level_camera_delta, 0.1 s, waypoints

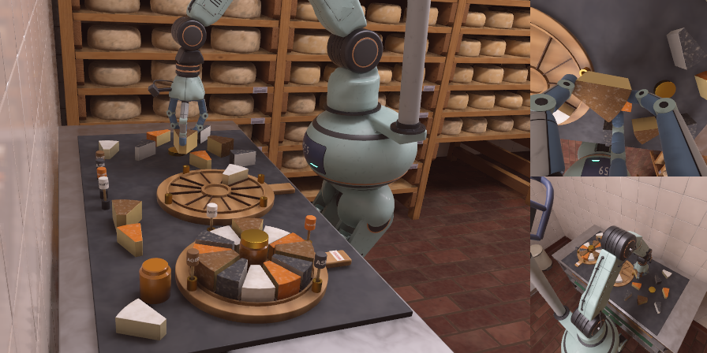R -173 440 1301, -1 100 0, -2 0 100, 58, tips 0 -71 148, 19 9 148, -18 9 147. Base. Camera 1359, 3 39 92, 100 -8 0

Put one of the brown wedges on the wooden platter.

R563495449500489499486t500509502i497493498m503494498 B500500500
